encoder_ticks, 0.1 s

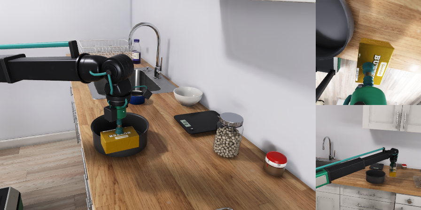R joints 43 98 271 245 0 -98 -70, 775 -668 1049, 0 0 -100, 46 -89 0, 0. Torso joints 604. Camera 642 -1285 1420, 34 85 -41, 93 -36 4
2533,3163,271,245,2049,932,1248,0,604

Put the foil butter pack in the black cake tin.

2500,3166,258,233,2049,929,1253,0,604
